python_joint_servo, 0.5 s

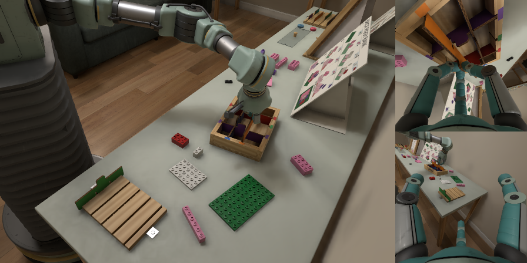R joints 18 55 -16 128 -78 46 -131, 416 -126 252, 30 95 -7, 92 -31 -26, 142, tips 0 -82 147, 71 41 147, -71 41 147. L joints 69 68 -67 67 108 -132 82, 413 669 100, -27 35 -90, -78 -63 -1, 0, tips 0 8 146, 5 -5 145, -5 -5 146. Torso joints 295. Base. Camera 929 210 642, -65 33 -68, 43 90 3
right.servo_j([0.310, 0.952, -0.278, 2.237, -1.356, 0.806, -2.293])
right.gripper.move(0.142)
right.move_thumb(0.000, -0.082, 0.147)
right.move_index(0.071, 0.041, 0.147)
right.move_middle(-0.071, 0.041, 0.147)
left.servo_j([1.203, 1.180, -1.178, 1.166, 1.881, -2.299, 1.433])
left.gripper.move(0.000)
left.move_thumb(0.000, 0.008, 0.146)
left.move_index(0.005, -0.005, 0.145)
left.move_middle(-0.005, -0.005, 0.146)
torso.move(0.295)
base.move(0.000, 0.000, 0.000)

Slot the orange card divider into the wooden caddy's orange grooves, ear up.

right.servo_j([0.311, 0.951, -0.279, 2.235, -1.356, 0.806, -2.293])
left.servo_j([1.173, 1.181, -1.162, 1.153, 1.858, -2.239, 1.391])
left.gripper.move(0.044)
left.move_thumb(0.000, -0.023, 0.122)
left.move_index(-0.029, 0.016, 0.110)
left.move_middle(0.029, 0.017, 0.108)
